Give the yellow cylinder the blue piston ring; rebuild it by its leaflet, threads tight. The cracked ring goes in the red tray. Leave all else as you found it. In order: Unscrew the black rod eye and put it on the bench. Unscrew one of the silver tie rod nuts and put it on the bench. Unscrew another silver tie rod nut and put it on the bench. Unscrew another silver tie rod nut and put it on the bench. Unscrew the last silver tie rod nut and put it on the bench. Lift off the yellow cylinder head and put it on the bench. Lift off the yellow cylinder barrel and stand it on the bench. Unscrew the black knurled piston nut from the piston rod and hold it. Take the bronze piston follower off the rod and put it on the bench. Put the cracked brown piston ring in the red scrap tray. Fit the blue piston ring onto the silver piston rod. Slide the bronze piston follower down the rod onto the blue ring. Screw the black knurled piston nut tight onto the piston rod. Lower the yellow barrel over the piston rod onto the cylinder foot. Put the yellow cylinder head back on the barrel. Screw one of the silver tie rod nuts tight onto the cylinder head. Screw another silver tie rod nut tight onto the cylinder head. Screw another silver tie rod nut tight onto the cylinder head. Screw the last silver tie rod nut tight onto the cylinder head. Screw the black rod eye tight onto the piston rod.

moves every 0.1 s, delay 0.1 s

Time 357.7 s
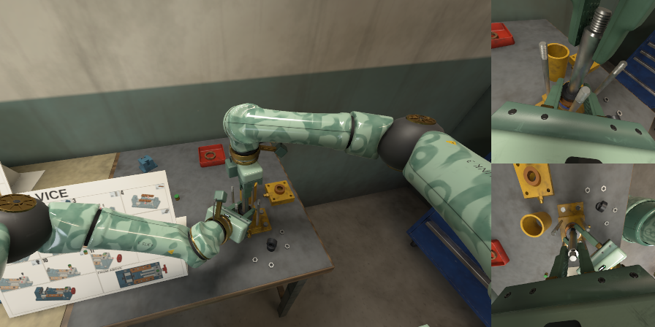C544 R501612338500600501543501410019e569554316 L502635339548547574583501445036e418565285 E487544

R500501499499441500500
R500501499500442500500
R500501498500442501500
R501501498500441501500
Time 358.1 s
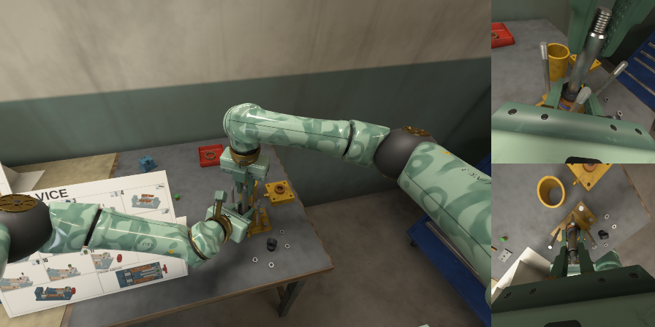C544 R501612338500600501599500489019e569560315 L502635339548547574583501445036e419565285 E487544

R501501499500442501500
R500501499499442501500
R500501499499441501500
R500501498499441501500
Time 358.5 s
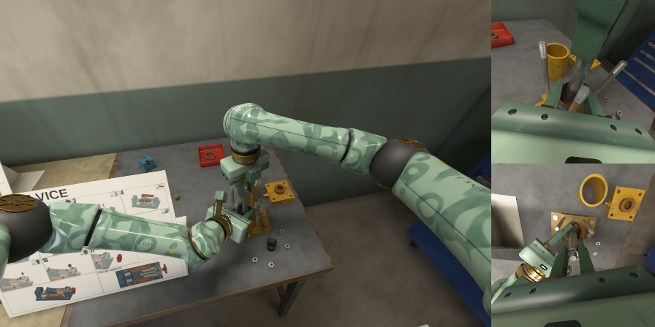C544 R501612338500600501578500563019e568564314 L502635339548547574583501445036e419565285 E487544

R500501498499443501500e497516494
R499501498499442501500
R499501498499455501500
R500501498499480501500
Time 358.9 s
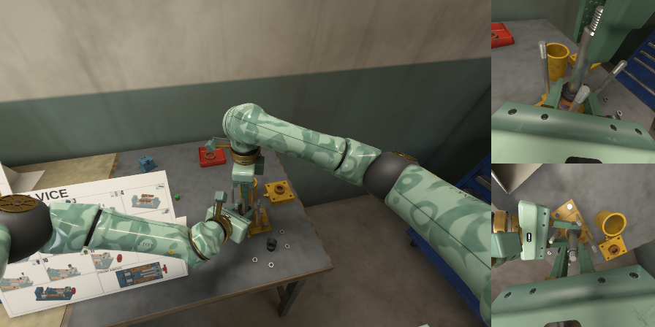C544 R501612338500600501503499600019e567570312 L502635339548547574583501445036e419566285 E487544

R500502498499494501500
hold
hold
R500501499499500500513
hold
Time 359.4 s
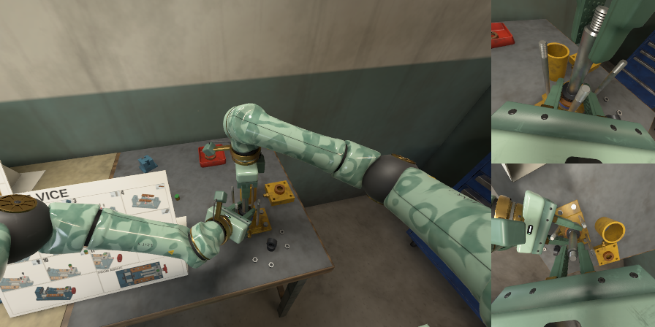C544 R501612338499600501492499600019e567571312 L502635339548547574583501445036e419566285 E487544

R500501499
hold
R500500500500514500500
R500499500500537500500
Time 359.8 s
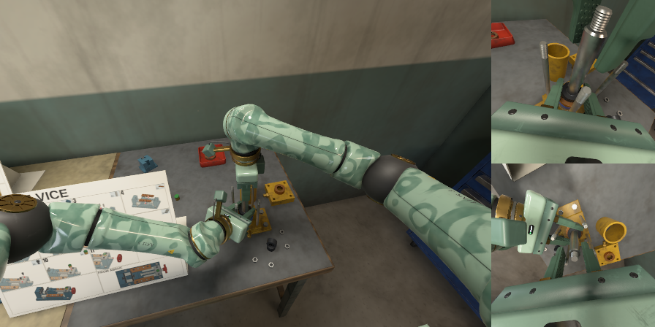C544 R501612338499600500496500600032e567571312 L502635339548547574583501445036e419566285 E487544

R500499500500553500500
R501500500500558500500
R500499501500558500500
R500499500499557500500
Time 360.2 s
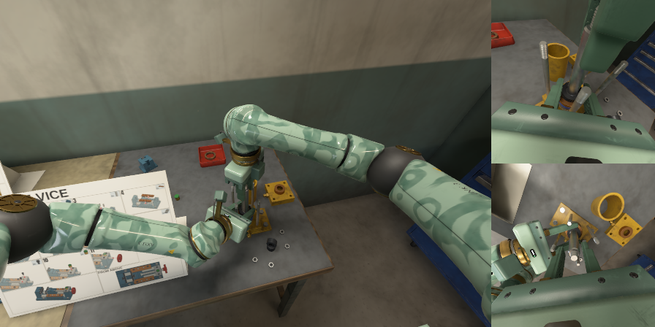C544 R501612338499600501568500573032e568565314 L502635340548547574583501445036e419566285 E487544

R500500500499558499500
R500499500500558499500e500491503
R500499501500558499500
R501500500500559500500
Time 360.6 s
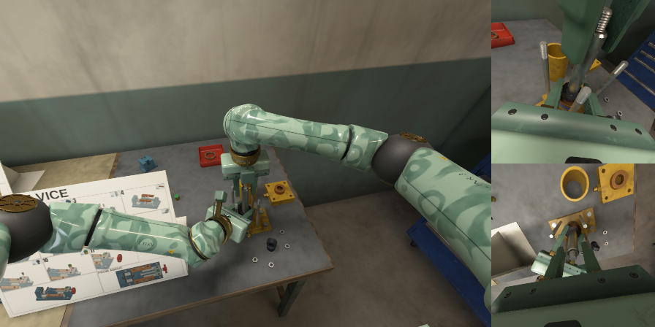C544 R501612338500600500600500504032e569561315 L502635339548547574583501445036e419566285 E487544

R500499500500557500500
R500499500500557499500
R500499500500558499500
R500499500500558500500
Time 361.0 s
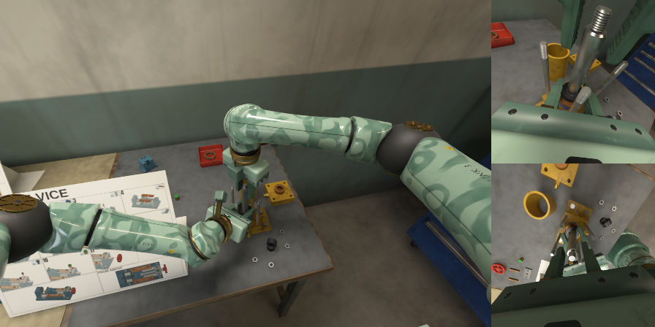C544 R501612338500600500565500424032e569556316 L502635339548547574583501445036e419565285 E487544

R500500500500558500500
R500500500499557500500
R500499500499557500500
R500499501500558500500
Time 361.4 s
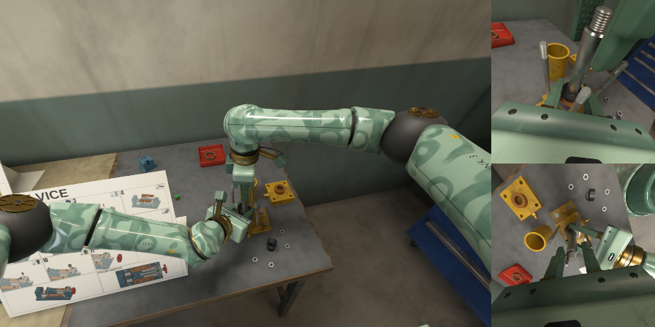C544 R501612338500600500482500402032e569550317 L502635339548547574583501445036e419565285 E487544

R500499500500558500500
R500499500500558500500
R500499500500558500500
R500500500500558500500
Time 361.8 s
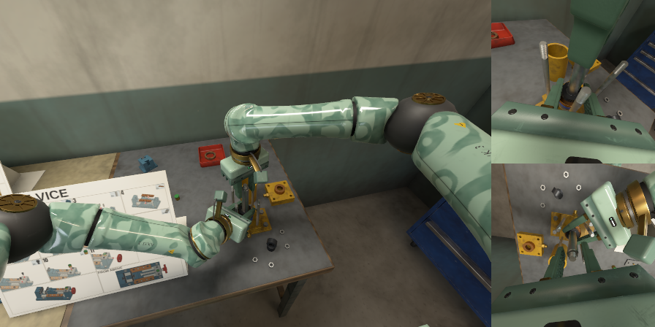C544 R501612338500600500412500453032e569545318 L502635339548547574583501445036e419566285 E487544

R500500500499557500500
R500499500499558500500
R500499500500545500475
R500499500500520500500
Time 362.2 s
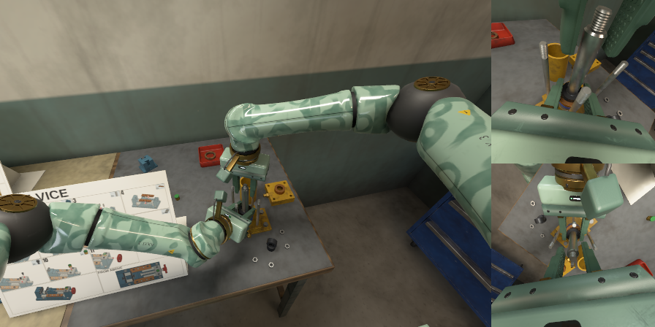C544 R501612338500600499408500540032e567539318 L502635339548547574583501445036e419565285 E487544

hold
R500500500500500500500
R500500500500487500500
R500500500500463500500
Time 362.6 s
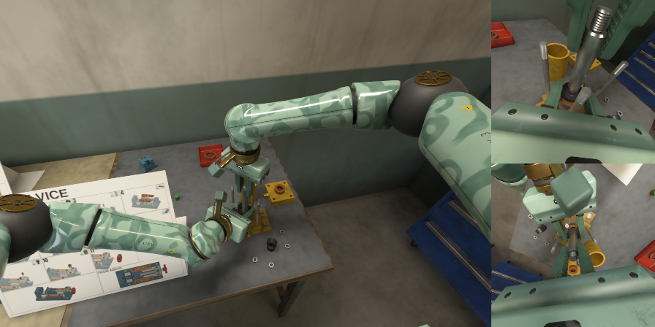C544 R501612338500600499417500556019e567537318 L502635339548547574583501445036e419565285 E487544

R500500499500447500500 L501501500
R500500499500442501500
R500500499500441501500
R500500499500442501500 L501501500
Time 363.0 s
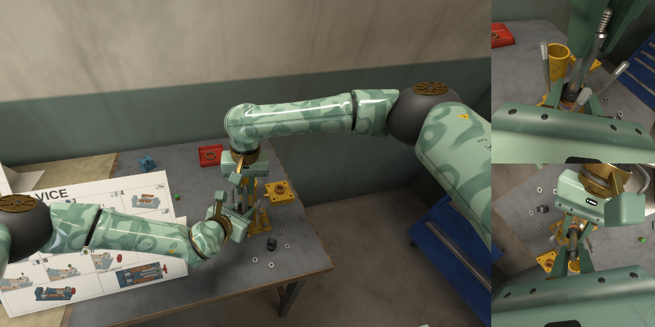C544 R501612338500600500401500488019e568542318 L502635340548547574584501445036e419566285 E487544

R500500499500442501500
R500500499500441501500
R500500499499442501500
R499500499499442501500
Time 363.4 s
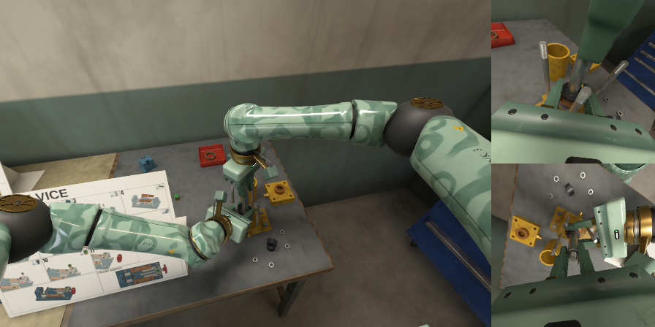C544 R501612338500600500448500415019e569548317 L502635339548547574583501445036e419566285 E487544

R499500498499443501500
R499500498499443501500 L500501500
R499500498499441501500
R500500498499441501500
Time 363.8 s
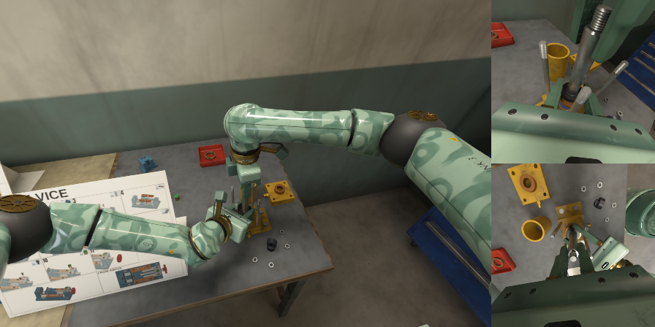C544 R501612338500600501543500410019e569554316 L502635339548547574583501445036e419566285 E487544

R500501498499442501500
R499501498499443501500e499516496
R499501498500442501500
R499501498500441501500 L500501501
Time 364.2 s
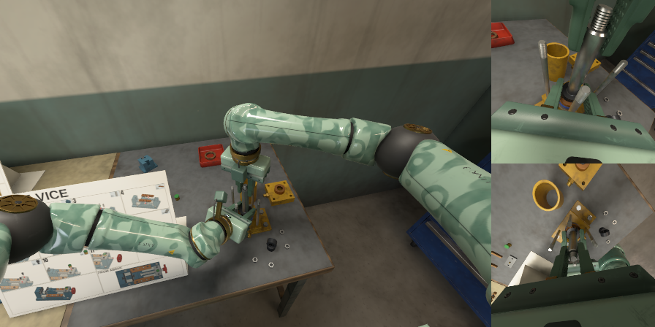C544 R501612338500600501594500467019e569559315 L502635339548547574583501445036e419566285 E487544

R500501498499441501500
R500501498499441501500
R500501498499442501500
R500501498499442501500
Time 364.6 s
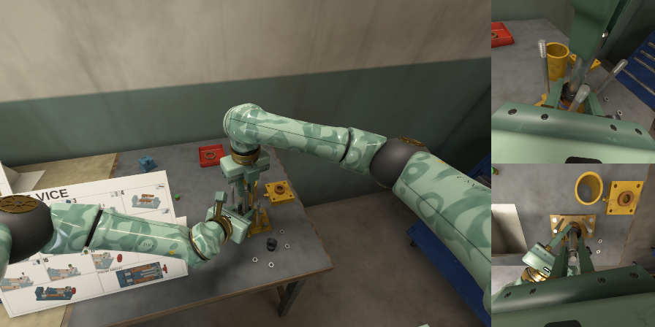C544 R501612338500600501585500553019e568564314 L502635339549547574583501445036e419566285 E487544

R500501498499442501500e498516495
R500501498499442501500
R500501498499455501500 L499501502
R500501498499479501500
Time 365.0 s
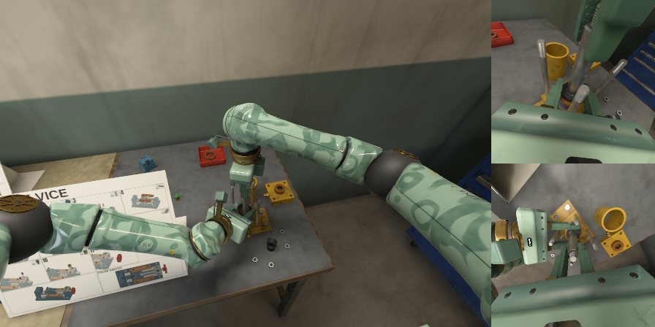C544 R501612338500600501511499599019e567569312 L502635339549547574583501445036e419566285 E487544

hold
hold
R500501499499500501513
hold
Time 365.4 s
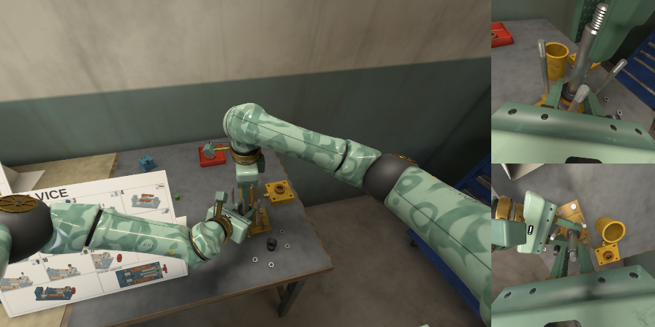C544 R501612338500600501493499600019e567570312 L502635339549547574583501445036e419566285 E487544

hold
hold
R499500500499504500500
R500500500499524499500
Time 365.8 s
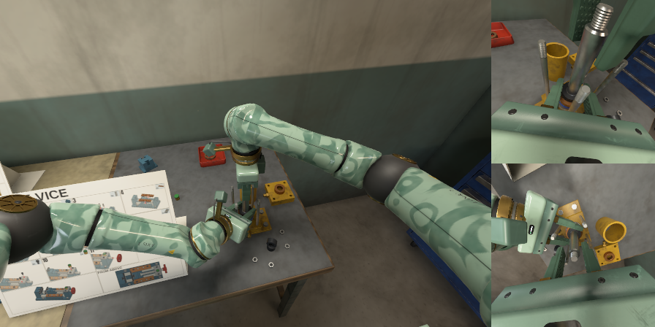C544 R501612338499600501492499600032e567571312 L502635339549547574583500445036e419566285 E487544

R500500500500546499500
R500500500500555499500
R500499501500556500500
R500499501500557500500e503491502
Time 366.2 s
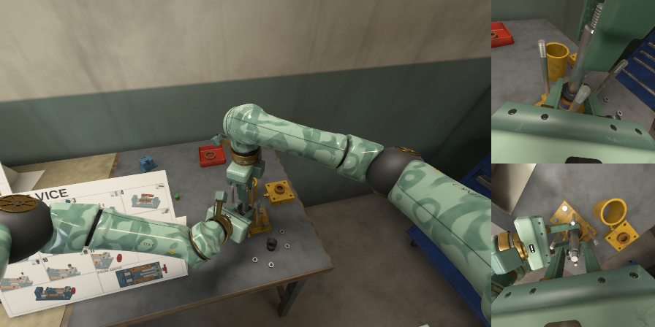C544 R501612338500600500558500582032e568565314 L502635339549547574583500445036e419566285 E487544

R500500500500557499500
R500500500500556499500
R500499500500555500500
R500499500500556500500
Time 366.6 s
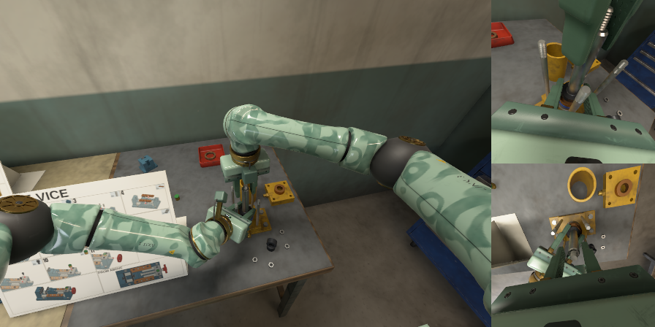C544 R501612338500600500598500518032e569562315 L502636340549547574583500445036e419566285 E487544

R500500500500556499500
R500499501500556499500
R500499501500557500500
R500500500499556500500
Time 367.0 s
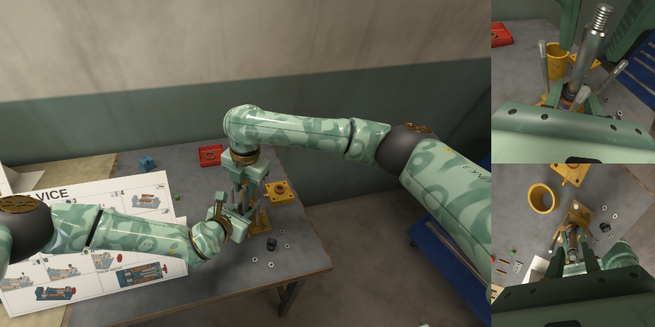C544 R501612338500600501570501428032e569555316 L502636339549547574583500445036e419566285 E487544

R500500499499556500500
R500499500500556500500
R500499501500556499500
R500500500500556499500
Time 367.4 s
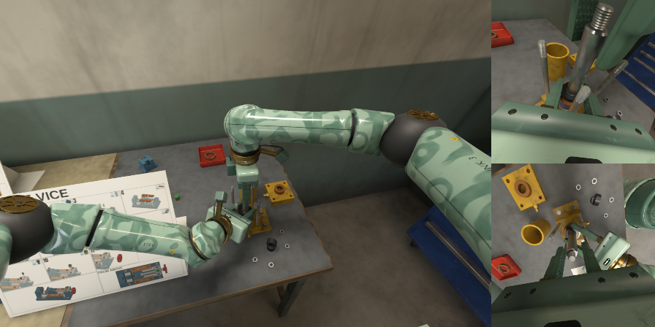C544 R501612338500600500501500400032e569551317 L502636339549547574583500445036e419566285 E487544

R500500500500556500500
R500499500500556500500
R500499500499557500500
R500499500500557500500
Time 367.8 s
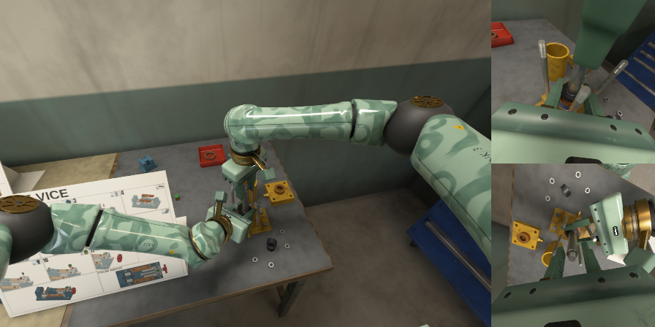C544 R501612338500600500424500435032e568546318 L502636340549547574583500445036e419566285 E487544

R500500501500555500500e498492501
R500500500500556500500
R500499500500553500475
R500499500500532500500
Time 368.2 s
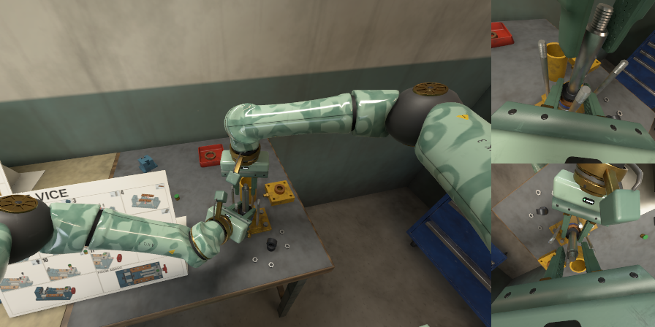C544 R501612338500600500403500526032e567539318 L502635339549547574583500445036e419566285 E487544

R500500500500510500500
hold
R500500500500496500500
R500500500500476500500
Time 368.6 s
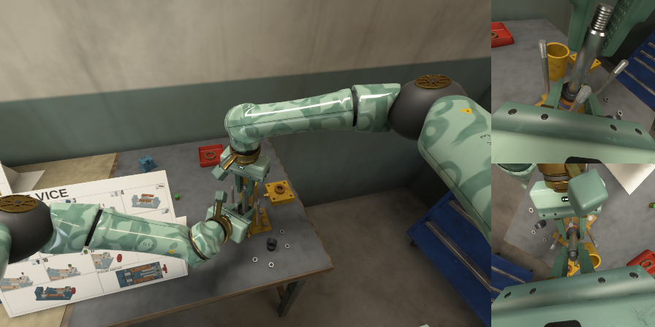C544 R501612338500600500410500543019e567539318 L502635339549547574583501445036e419566285 E487544

R500500500500453500500
R500500499500444500500
R500500499500443500500
R500500499500443500500
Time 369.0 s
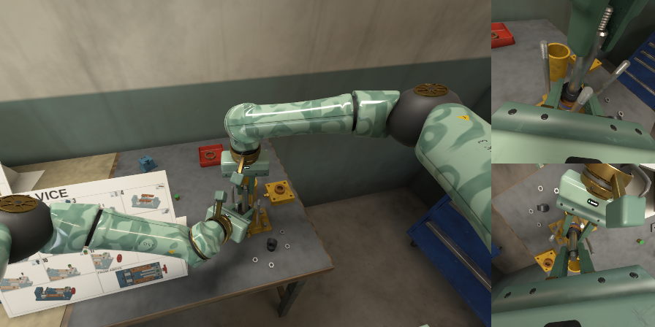C544 R501612338500600500401500486019e568543318 L502635340548547574584501445036e419566285 E487544

R500500499500442500500 L501501500
R500500499500442500500
R500501498499442500500
R500501498499442500500
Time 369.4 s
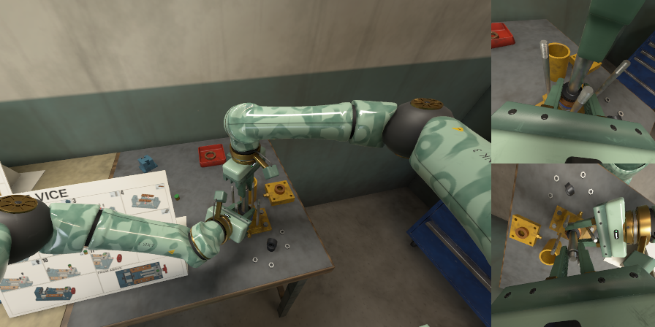C544 R501612338500600500448500415019e569548317 L502635340548547574584501445036e419566285 E487544

R500501498499442501500
R500501498499442501500 L501501500
R499501498499443501500
R499501498499443501500
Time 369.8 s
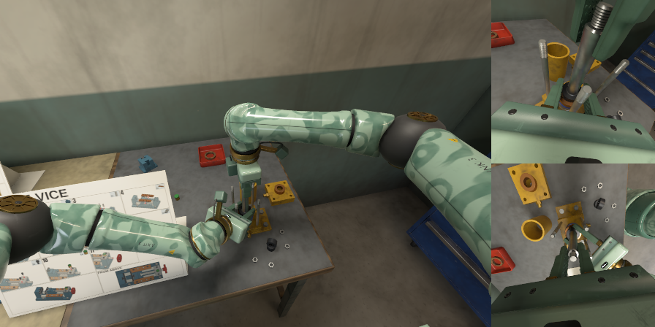C544 R501612338500600501534500406019e569553317 L502635339548547574583501445036e419566285 E487544

R499501498499442501500
R499501497499443501500
R500501497499443501500
R500501498499443501500
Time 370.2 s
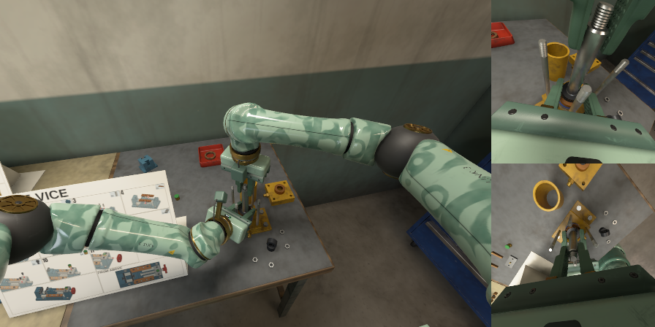C544 R501612338500600501594500466019e569558316 L502635339548547574583501445036e419566285 E487544

R500501498499442501500 L500501502
R500501498500442501500e498516495
R500501499500441501500
R499501499500442501500
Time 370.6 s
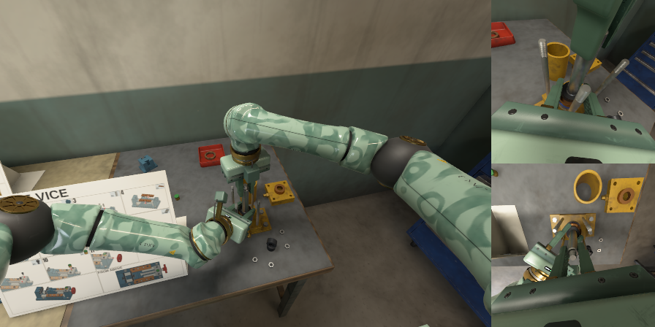C544 R501612338500600501586500551019e568564314 L502636340548547574584501446036e419566285 E487544

R499501499499440501500
R498501498499441501500 L501502501
R498501498499445501500
R498501498499465501500
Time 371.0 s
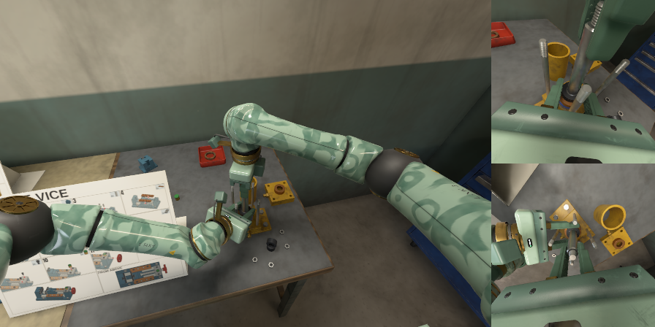C544 R501612338500600501516499599019e567569312 L502636340548547574584501446036e419566285 E487544

hold
hold
hold
R499501497499499501513 L501502501499501500512
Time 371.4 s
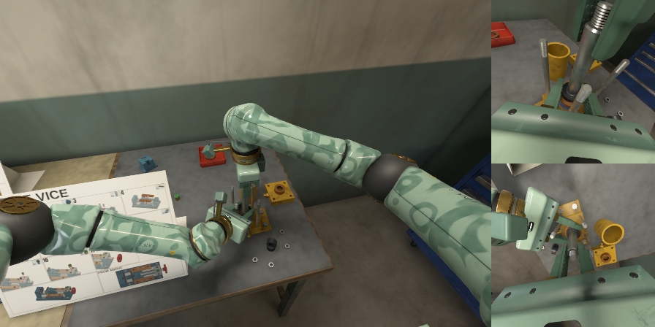C544 R501612339500600501486499599019e567570312 L502636340548547574584501446036e419566285 E487544

hold
R500501499499499500500
hold
R500492499 L496495494
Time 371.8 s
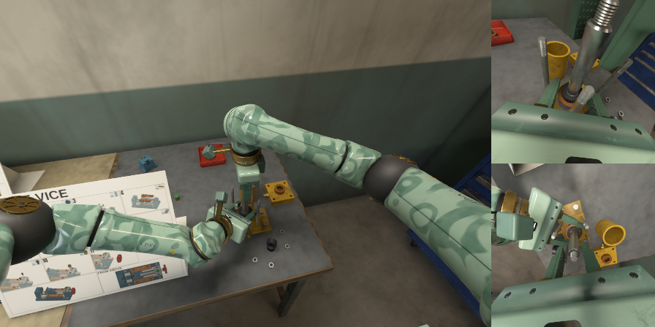C544 R501612338499600500485500599032e567571311 L502636340548547574584500445048e419566285 E487544

R500479500 L490489484
R500473502500505500500 L483482473
R500476503500514500500 L478477465501500500500
R501484510500527500540 L475475460
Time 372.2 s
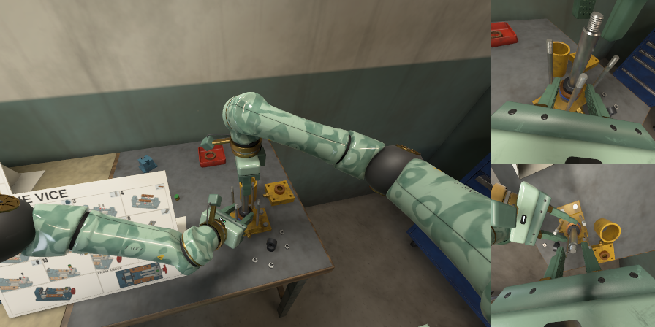C544 R501605338499600500488500599032e567566313 L498632333548548573584500445048e412564283 E487544

R502493520500539500540e496488504 L474474459e466486486
R502501525500546499536e494493503 L476475463500500500500
R502507527500551500500 L479477466
R503511527500552500500 L483481472499500501500
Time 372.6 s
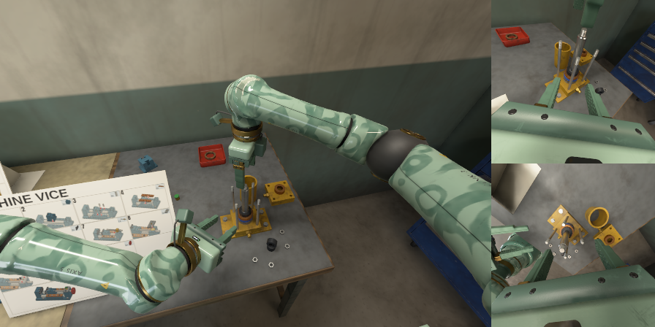C544 R502601346499600500542500591080e566559316 L486620316548547574584500445048e397557277 E487544

R503515526500553500500 L487485478498500501500
R502517525501553500500 L493492486
R502520523501553499500 L497497495
R502523520501553499500
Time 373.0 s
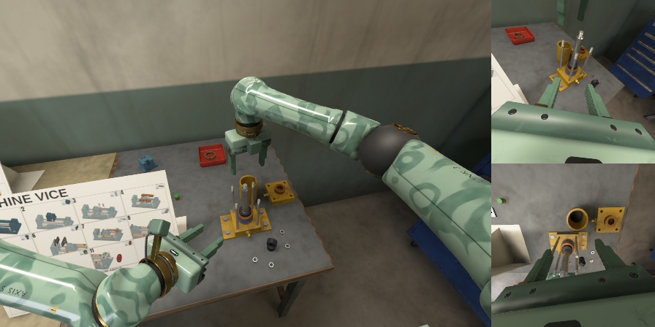C544 R503607358499600500595501532080e562558316 L481614306548549573584500445048e390554272 E487544

R502526515501552500500
R501526510501549500500
R500524505501544500500
R500521501501532500500
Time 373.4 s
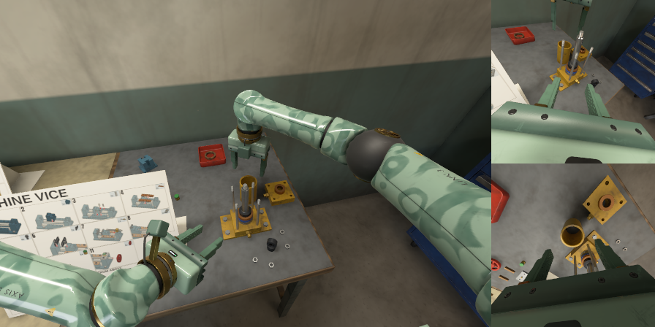C544 R503618365499600500589501454080e556560316 L480614306548549573584500445048e389554272 E487544

R500517500500520500500
R500511499500509500500
R500505499
hold
